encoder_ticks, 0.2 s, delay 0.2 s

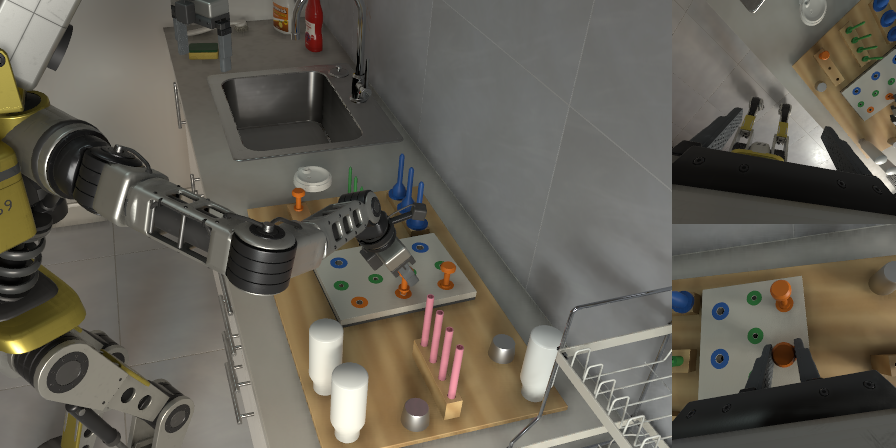R joints 61 88 -77 100 -119 51 50, 452 -520 81, 48 -22 -85, -42 -91 0, 29. L joints 134 0 -102 66 -46 98 -115, 399 -48 397, 0 0 -100, 0 -100 0, 110. Torso joints 384. Base. Camera -454 -1072 949, 63 51 -58, 64 -77 2
2738,3046,1169,3191,693,2623,2616,29,3567,2045,889,2804,1528,3161,742,110,384,0,0,2048

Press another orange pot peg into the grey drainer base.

2744,3049,1176,3195,712,2642,2601,0,3570,2048,890,2807,1529,3161,742,110,383,0,0,2048
